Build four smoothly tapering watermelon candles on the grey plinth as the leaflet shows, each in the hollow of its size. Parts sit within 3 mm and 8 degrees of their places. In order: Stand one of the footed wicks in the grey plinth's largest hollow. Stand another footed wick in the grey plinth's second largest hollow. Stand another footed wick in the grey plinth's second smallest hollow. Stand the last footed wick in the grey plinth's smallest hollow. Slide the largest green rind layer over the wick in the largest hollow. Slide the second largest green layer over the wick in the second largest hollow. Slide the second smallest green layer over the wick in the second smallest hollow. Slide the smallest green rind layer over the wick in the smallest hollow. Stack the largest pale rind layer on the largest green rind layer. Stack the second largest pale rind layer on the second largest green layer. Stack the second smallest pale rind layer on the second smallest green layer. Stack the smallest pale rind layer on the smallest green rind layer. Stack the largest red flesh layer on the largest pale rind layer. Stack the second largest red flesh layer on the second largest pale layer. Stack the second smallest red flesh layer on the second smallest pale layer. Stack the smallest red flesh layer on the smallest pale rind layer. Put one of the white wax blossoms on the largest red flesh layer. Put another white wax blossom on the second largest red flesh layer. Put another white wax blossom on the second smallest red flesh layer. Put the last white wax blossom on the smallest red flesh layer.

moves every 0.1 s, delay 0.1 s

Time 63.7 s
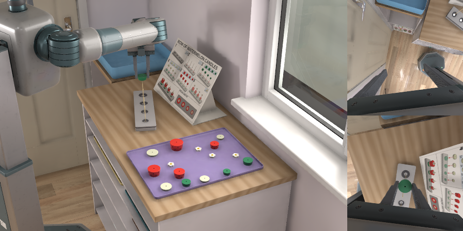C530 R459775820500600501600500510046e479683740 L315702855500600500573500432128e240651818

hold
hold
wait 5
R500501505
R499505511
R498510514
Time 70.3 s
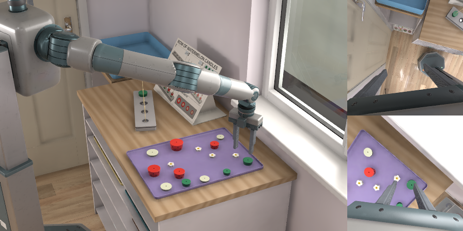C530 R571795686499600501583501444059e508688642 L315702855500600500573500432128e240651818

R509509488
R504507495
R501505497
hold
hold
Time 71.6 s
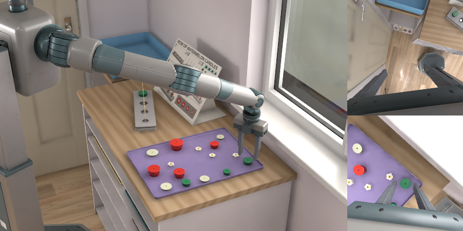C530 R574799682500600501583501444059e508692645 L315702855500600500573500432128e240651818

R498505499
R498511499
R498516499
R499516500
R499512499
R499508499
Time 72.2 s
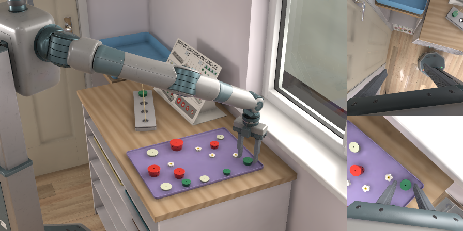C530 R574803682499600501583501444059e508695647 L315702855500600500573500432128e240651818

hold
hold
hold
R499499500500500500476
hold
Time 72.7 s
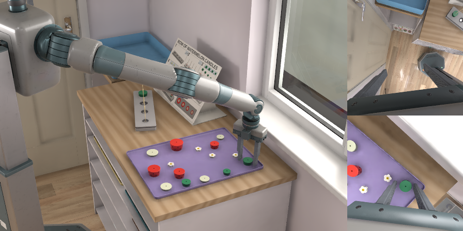C530 R574806682500600501583501444059e508697648 L315702855500600500573500432128e240651818

hold
hold
R499498500
R498490500
R495481503
R484475515e503475488
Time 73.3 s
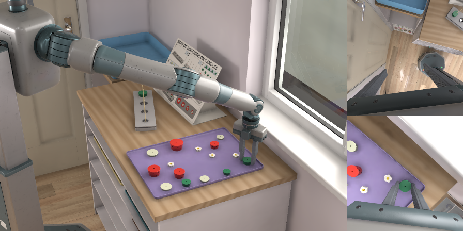C530 R574804682500600501583501444040e508695647 L315702855500600500573500432128e240651818

R470474530500498500500e502474486
R459478543500496500500e502476491
R452482549500494500500
R450485552500492501500
R449487553500490501500
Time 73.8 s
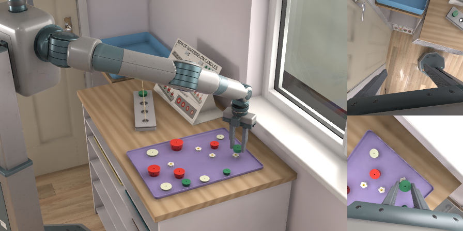C530 R563796694501600500585500447040e509687642 L315702855500600500573500432128e240651818

R449487553500489501500
R449486553500489501500
R449486552500489501500e505492524
R449486552501489500500
R450487553501489500500
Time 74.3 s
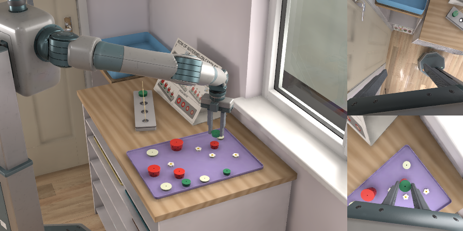C530 R542791716500600500592500460040e510683647 L315702855500600500573500432128e240651818

R450487553500489500500
R450487553500489501500
R450487552500488501500
R449487552500489501500e501498544
R449487552500489500500e500495548
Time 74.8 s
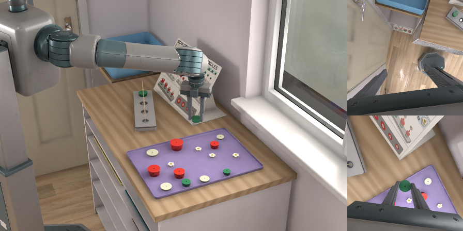C530 R521786738500600500597500475040e511682661 L315702855500600500573500432128e240651818

R450487553500489500500
R450487552500488500500
R450487552500488501500
R450486552501489500500
R450487552501489500500e487498558
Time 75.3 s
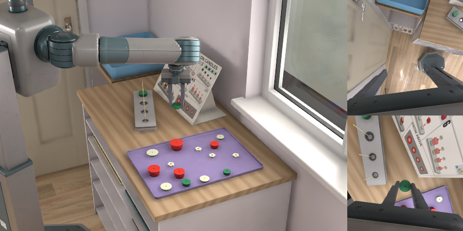C530 R500781760500600500600500491040e510680681 L315702855500600500573500432128e240651818

R450486552501489500500e485496557
R450487552501490500500e481495561
R450487551501491500500e478500560
R451487551e475501559
R454488548500496500500e474500554
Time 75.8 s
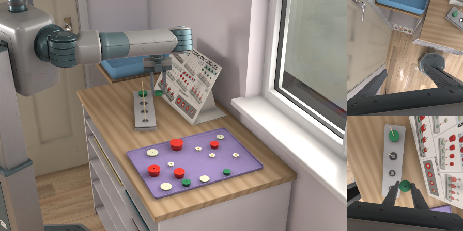C530 R478776781500600500600500506040e503679705 L315702855500600500573500432128e240651818

R461492541
R469496531
R479501520
R487505512
R494506505
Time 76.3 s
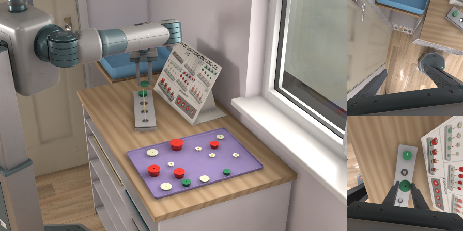C530 R462773798500600500600500510040e493680724 L315702855500600500573500432128e240651818

R498505501
hold
R500501499
hold
hold
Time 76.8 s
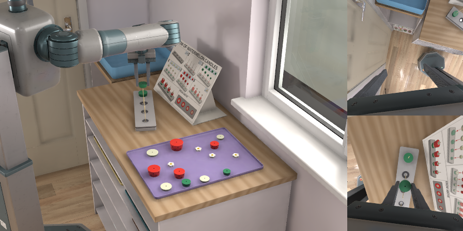C530 R461775800500600500600500510040e493681724 L315702855500600500573500432128e240651818

hold
hold
hold
R500499497
R501499497
hold
hold
R500499498
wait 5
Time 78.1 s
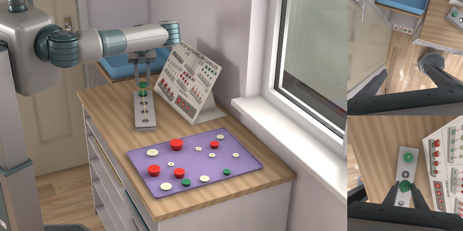C530 R461775799500600500600500510040e493681724 L315702855500600500573500432128e240651818

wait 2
R499502505
R499506510
R498511512
R499515510
R500520505
R500524501
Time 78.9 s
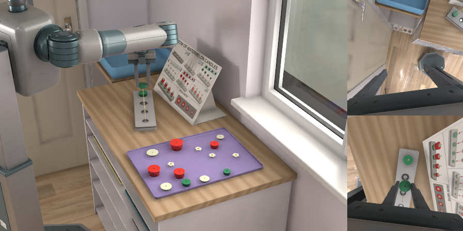C530 R461778803500600500600500510040e490683727 L315702855500600500573500432128e240651818

R500528499
R500531499
R500534499
R500534499
R499531499
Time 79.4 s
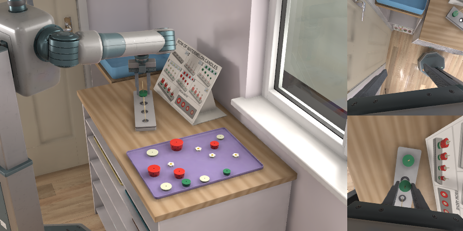C530 R461790804500600500600500510040e488691729 L315702855500600500573500432128e240651818

R500525499
R500517499
R500510499
R500505498
hold
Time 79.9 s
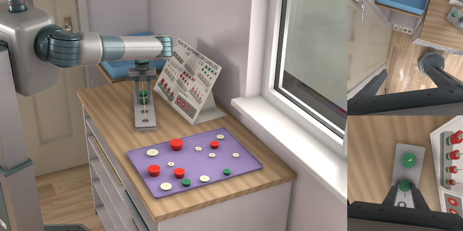C530 R461801804500600500600500510040e485698729 L315702855500600500573500432128e240651818

hold
hold
R500499499500500500514
hold
hold
hold
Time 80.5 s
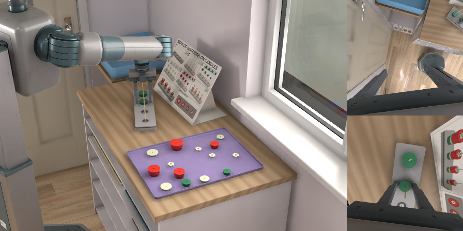C530 R461801804500600500600500510054e485698730 L315702855500600500573500432128e240651818

R500494498
R500486498
R501471497
R501455495
R503444487e517463488
R505439477e522458480
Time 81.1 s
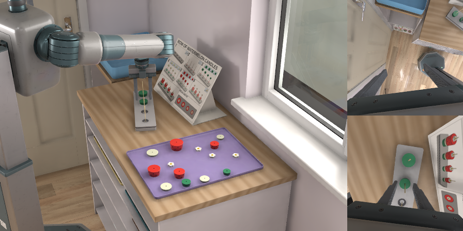C530 R461794803500600500600500510054e487693728 L315702855500600500573500432128e240651818

R510448463500499500500
R514465449
R518483438
R520498432499499501500
R520506430499499501497
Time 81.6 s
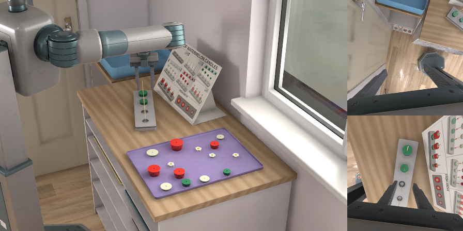C530 R466775789501600501599499511054e499680714 L315702855500600500573500432128e240651818

R520509430499498501500
R519510430e519498439
R519509430
R519509430500499500500
R519509430
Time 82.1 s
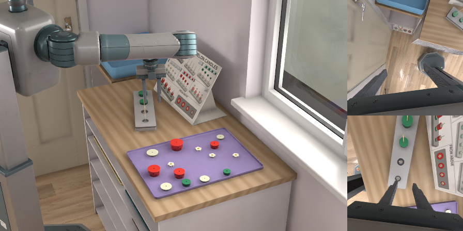C530 R475778761500600501599500513051e509679689 L315702855500600500573500432128e240651818

R520510430499499500500
R520510430499499500500e502500434
R520510431499499500500e499498432
R519509431500498500500e495497430
R520509431e491497431
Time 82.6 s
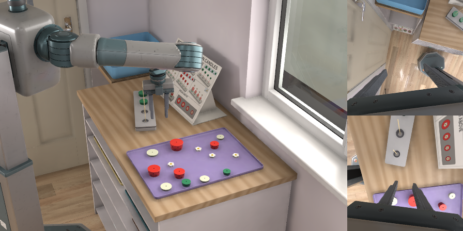C530 R484783730500600501599500514051e511679654 L315702855500600500573500432128e240651818

R519509431
R520509431499499500500
R519509431
R520510431499499500500
R519510431500499500500
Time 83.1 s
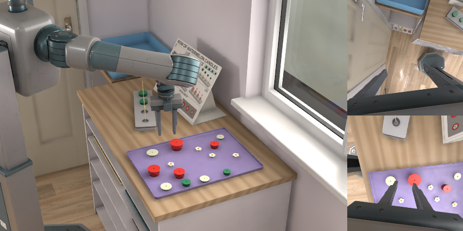C530 R492787704500600501599500516051e506678631 L315702855500600500573500432128e240652818

R520509431500499500500
R519509431500499500500
R519509430500499500500
R519509431500499500500
R519509432
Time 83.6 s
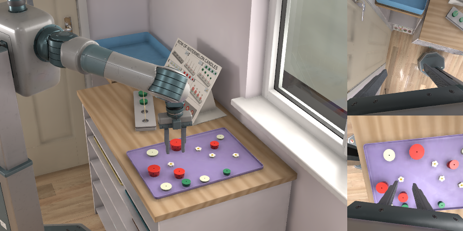C530 R501791676500600501598500518051e494677604 L315702855500600500573500432128e240652818

R519509435
R517510443
R513510454
R509511468
R505510481
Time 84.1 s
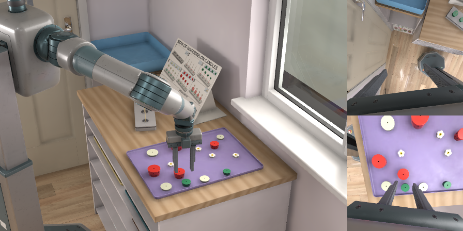C530 R509795651499600501598500518051e482675589 L315702855500600500573500432128e240652818

R502509489
R501506495
R500504498
hold
hold
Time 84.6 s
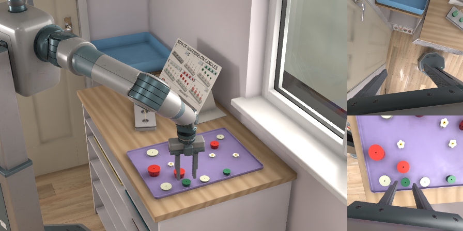C530 R510799646500600501598500518051e481675589 L315702855500600500573500432128e241652818

hold
hold
hold
R499500500
R498500501
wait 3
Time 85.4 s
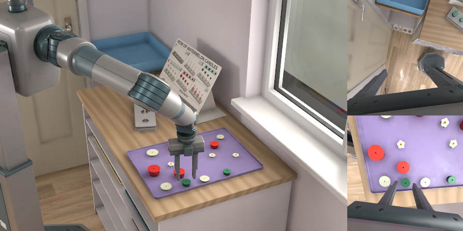C530 R510799646500600501598500518051e482675589 L315702855500600500573500432128e240652818

R499505501
R500511501
R500515501
R500515501
R499512500
R499509500
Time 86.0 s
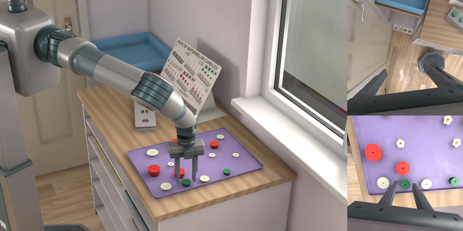C530 R510804647500600501598500518051e485676593 L315702855500600500573500432128e240652818

hold
hold
hold
R500499499500500500478
hold
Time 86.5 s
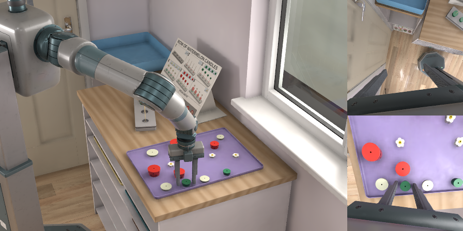C530 R510806647500600501598500518051e485677593 L315702855500600500573500432128e240652818

hold
R499499500
R499498500
R499491500500500500494
R498481502
R494471513
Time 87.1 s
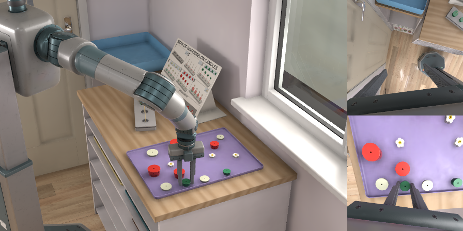C530 R510805647500600500598500518035e485677593 L315702855500600500573500432128e240652818

R489465528
R484468545
R481475556
R479482563500501500500
R477486565
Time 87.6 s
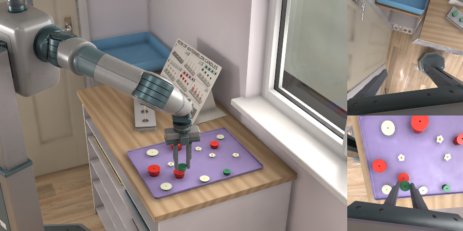C530 R505793662500600500598500518035e488676596 L315702855500600500573500432128e241652818

R477487566500502500500
R476488565e533508550
R477488565e533506556 Le500497499
R477488565501501500500e531505560
R477487565
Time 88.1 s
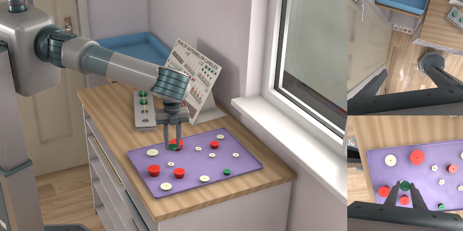C530 R495788689500600500599500516035e501680617 L315702855500600500573500432128e240651818

R477487565501502500500
R477487565
R477488565500502500500e520503571
R477488565
R477488565500502500500
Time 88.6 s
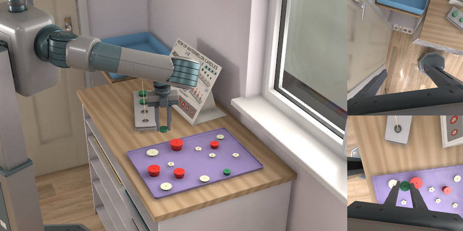C530 R486783714500600500599500514035e508682638 L315702855500600500573500432128e240651818

R477488566
R477488565501502500500
R477487565e500500570
R477487565501501500500e496499571
R477487565501501500500e493497569
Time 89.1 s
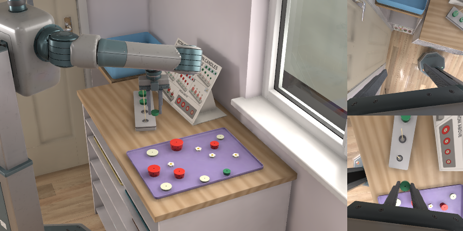C530 R477778741500600500599500511035e511683668 L315702855500600500573500432128e240651818

R477488565
R478488563501501500500
R480489558
R484493547
R487497536
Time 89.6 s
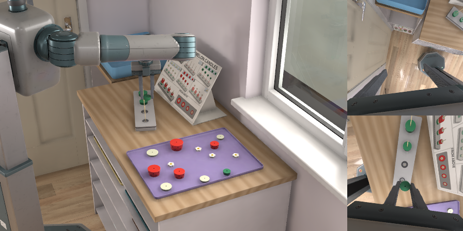C530 R466773770500600500599500510035e505682700 L315702855500600500573500432128e240651818

R492503523
R495505513
R498506506
R499504502
hold
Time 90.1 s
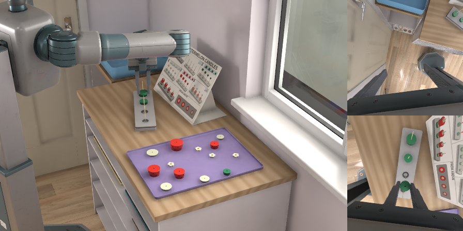C530 R463775779500600501599500510035e502684706 L315702855500600500573500432128e240650818

hold
R500500498
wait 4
R500499498
hold
hold
R500499498
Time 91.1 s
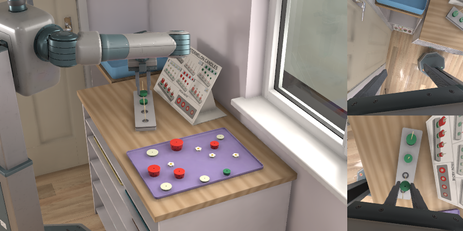C530 R463775779500600501599500510035e502684706 L315702855500600500573500432128e240651818

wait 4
R500502504
R499506509
R499512511
R499517508
R500521504
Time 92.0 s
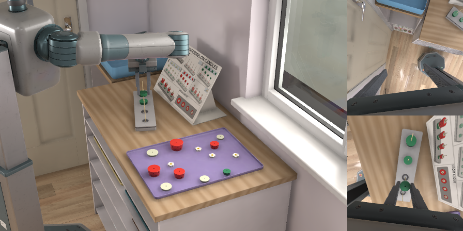C530 R463778781500600501599500510035e501686708 L315702855500600500573500432128e240651818

R500525500e495513506
R500528499
R500532498
R500533499
R500534499
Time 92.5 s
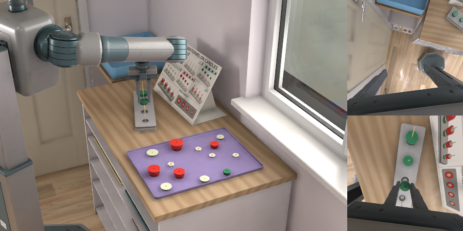C530 R463789782500600501599500510035e499691710 L315702855500600500573500432128e240651818

R500530499
R500524498
R500516499
R500510499
R500505499
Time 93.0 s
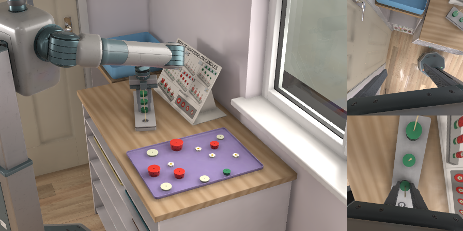C530 R463800782500600501599500510035e497699711 L315702855500600500573500432128e240651818

hold
hold
R500500499500500500513
hold
hold
hold
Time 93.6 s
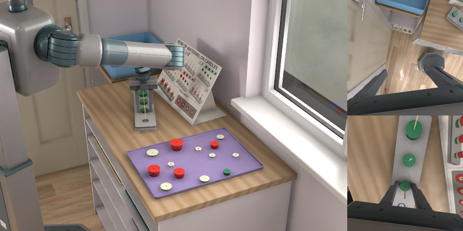C530 R463802782500600501599500510048e496700711 L315702855500600500573500432128e240651818

R500497498
R500490498
R500478498
R502461496
R505448491
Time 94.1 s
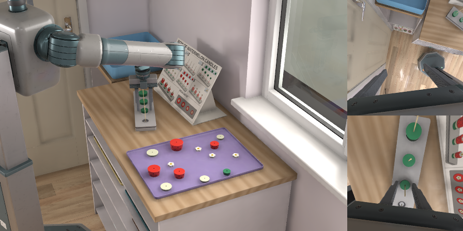C530 R463798782500600501599500510048e497698711 L315702855500600500573500432128e240651818

R513443480500499500500e517462480
R521448468
R531465455499498500500
R537483446499498501500
R541498441499497501500
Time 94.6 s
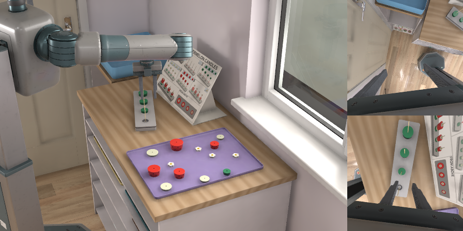C530 R471778772500600501599499512048e504685700 L315702855500600500573500432128e240651818

R542506440500497500497
R541509440500497500497e510497438
R541510440500497500500e507495439
R541510439499497500500
R542510439
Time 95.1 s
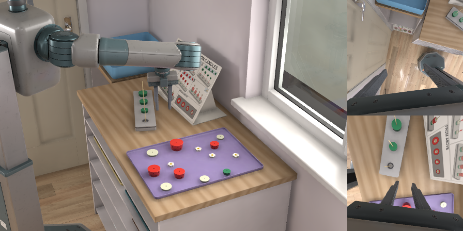C530 R490781746500600501599500516045e511682669 L315702855500600500573500432128e240651818

R542510439500497500500
R542510440500497500500
R542510440500497500500
R542510440e491497449
R542509440500498500500e490495453
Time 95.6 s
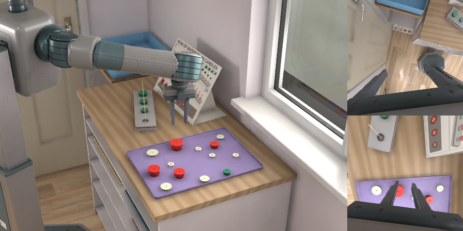C530 R508786721500600501598500520045e509682644 L315702855500600500573500432128e240651818

R542509440500497500500e489494456
R542510440500497499500
R542510440500497499500
R541510440500497499500
R542509440
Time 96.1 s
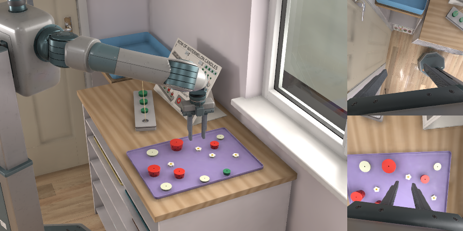C530 R524790700500600501597500524045e506680629 L315702855500600500573500432128e240651818

R541509440500498500500
R542509441500498500500
R541509442
R539510445e495500490
R532510454
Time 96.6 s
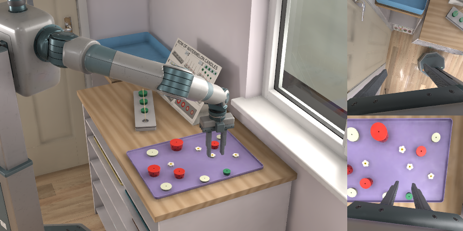C530 R544794674499600501596501527045e500681616 L315702855500600500573500432128e240651818

R524511464
R515510477
R508510486
R504507494
R501506497
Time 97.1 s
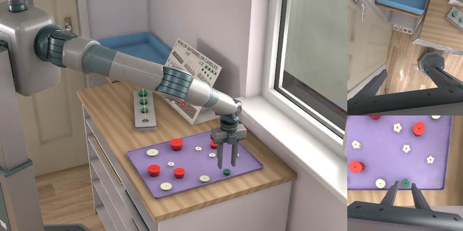C530 R551798664499600501596500527045e500682616 L315702855500600500573500432128e240651818

hold
hold
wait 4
R499499501
hold
hold
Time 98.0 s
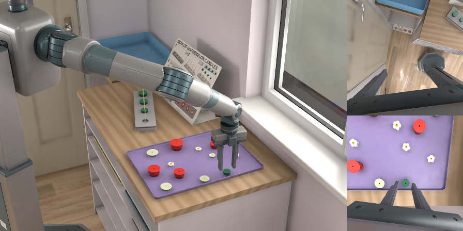C530 R551800663500600501596500527045e500682616 L315702855500600500573500432128e240651818

hold
R500504500
R500510501
R500514501
R500514500
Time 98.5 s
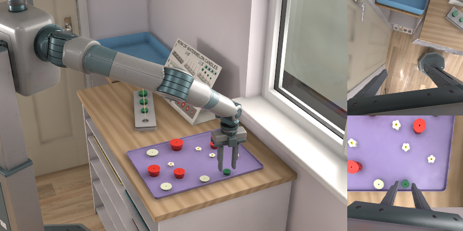C530 R551802664500600501596500527045e501684618 L315702855500600500573500432128e240651818

R499511499
R499507499
hold
hold
hold
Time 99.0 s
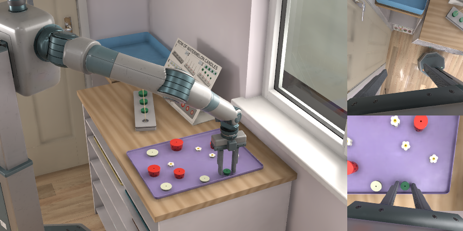C530 R551806664500600501596500527045e501685620 L315702855500600500573500432128e240651818

R499500500500499500479
hold
hold
hold
hold
hold
